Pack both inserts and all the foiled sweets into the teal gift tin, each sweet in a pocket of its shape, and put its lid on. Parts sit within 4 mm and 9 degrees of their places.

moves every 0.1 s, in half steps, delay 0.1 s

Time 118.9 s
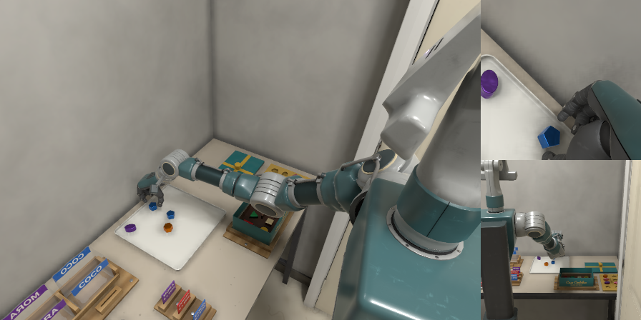C538 R428695433499600500405499532027t515518625i515576626m506543574r490540566l478539560e526640390

R502518499
R502520499t500506500i500493500
R503514497t500505500i500493500
Rt500505500i500493500
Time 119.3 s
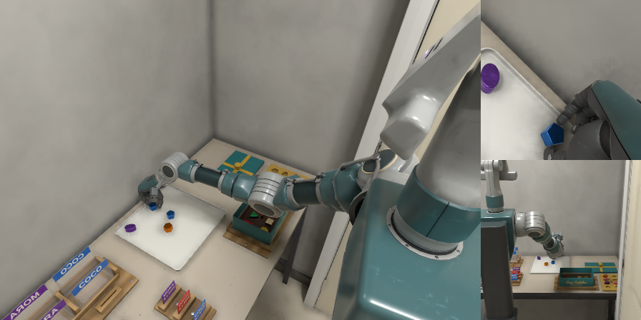C538 R428698434500600500405500532018t515524625i515570626m506543574r490540566l478539560e525640390

Rt500505500i500493500
Rt500501499i500497499
R501498497t500505499i501493498l501500499
Rt500507498i501491497m500500497r500500497l501500497
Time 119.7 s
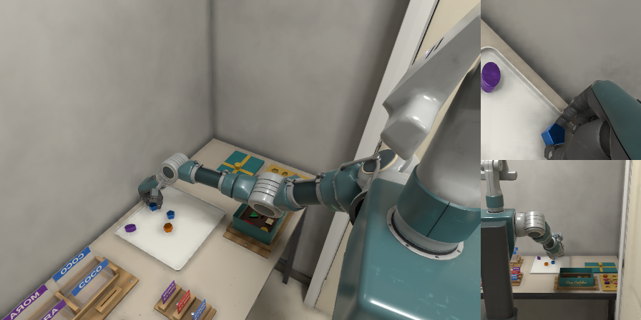C538 R428699434500600500405500532014t515526625i515565626m506543574r490540566l478539560e525640390

Rt501508498i501492498
Rt501508498m500500497r500500497
R503494497m500500497r500500497l500500497
R513478502500506500500m500500497
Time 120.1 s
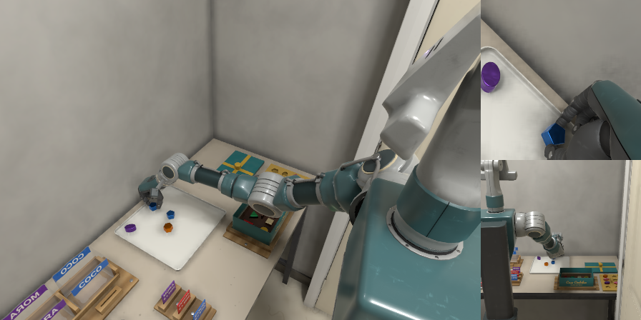C538 R428699434500600500405500532012t515527624i515564625m506544570r490540562l479539556e525640390

R529460512500514500500
R559460527501526502500t500507499m500500497r500501498l500501498
R588472539501536502500
R606486548500542500500
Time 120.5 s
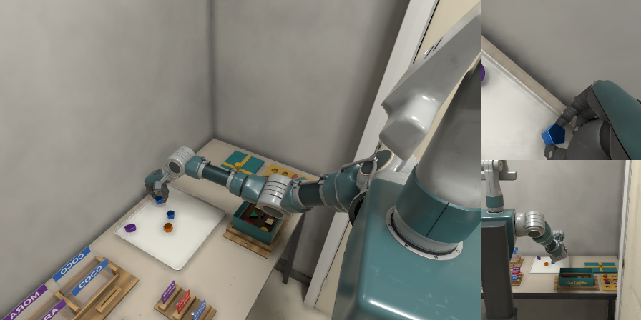C538 R439692438499600500412499547012t515527624i515564625m506544567r490541559l478540553e536645392

R606490550500542500500m500501498r500501499l500501499
R606494548499542498500
R605496546499542498500
R604496549502544499500
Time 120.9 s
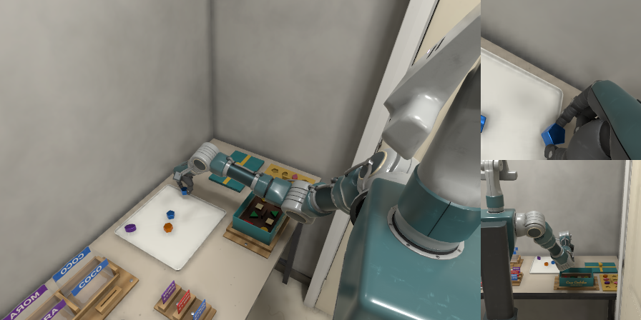C538 R460691449500600500430500571013t515527625i515564626m506545565r490542559l478541553e551651393

R604498549502544499500
R606498550500542500500
R606498548499542498500
R606496548499542498500e549500503
